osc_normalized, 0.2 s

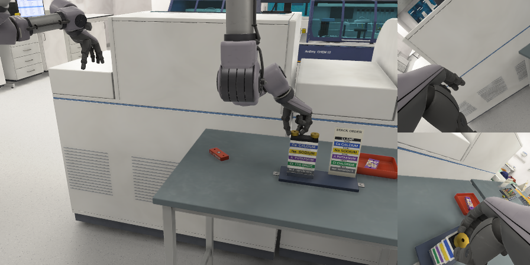R 370 -374 174, 0 0 -100, 53 -85 0, 26, tips 13 26 124, 22 64 125, 5 69 126, -11 40 59, -27 39 54. L 398 396 360, 0 0 -100, -100 0 0, 96, tips 15 12 123, 26 -105 124, 5 -106 125, -16 -106 122, -40 -102 103. Base. Camera -785 -369 628, 89 26 -38, 27 -96 -1

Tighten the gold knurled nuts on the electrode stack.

[-0.001, -0.026, 0.079, 0.000, 0.002, 0.180, 0.07, 0.008, -0.048, 0.003, 0.004, 0.067, 0.004, 0.000, 0.035, 0.000, 0.000, 0.000, 0.024, 0.000, -0.004, 0.020, 0.000, 0.000, 0.000, 0.000, 0.000, 0.000, -1.00, 0.000, 0.000, 0.000, 0.000, 0.000, 0.000, 0.000, 0.000, 0.000, 0.000, 0.000, 0.000, 0.000, 0.000, 0.000, 0.000, 0.000, 0.000]
